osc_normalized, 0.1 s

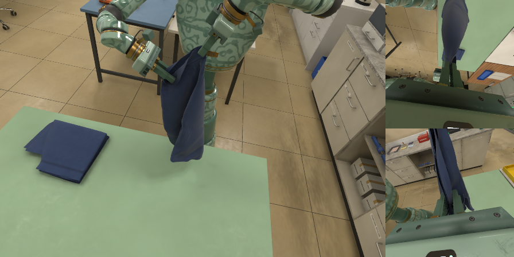R 481 -117 1289, 0 86 -50, 100 -1 0, 14. L 487 -32 1407, -3 -41 -91, 100 -8 0, 4. Base. Camera 1115 -17 1756, -68 0 -74, -15 98 14

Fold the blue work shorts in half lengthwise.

[0.000, 0.000, 0.000, 0.000, 0.000, 0.000, 0.74, 0.000, 0.000, 0.000, 0.000, 0.000, 0.000, 1.00, 0.000, 0.000, 0.000]
